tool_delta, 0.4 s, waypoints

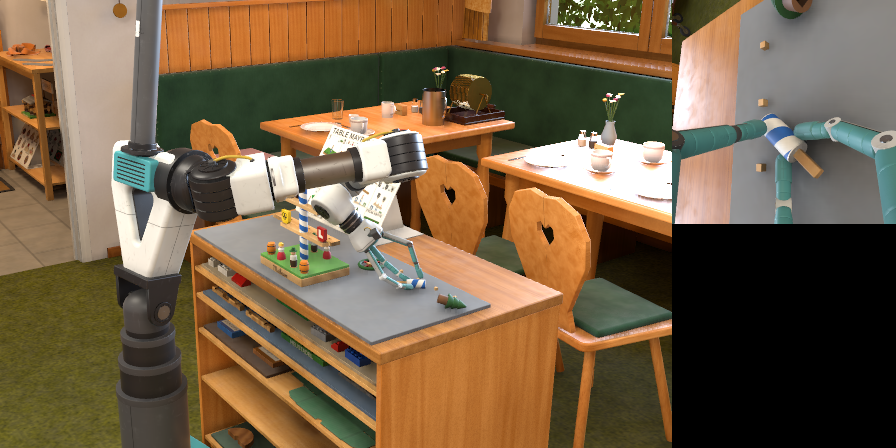R 188 840 2016, 70 71 -5, -71 70 5, 27, tips 0 -25 200, 16 8 198, -15 8 198. Base. Camera 1628, 0 32 95, 100 0 0

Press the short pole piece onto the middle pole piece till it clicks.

R500500500501499498484i493498498m507496498 B500499500
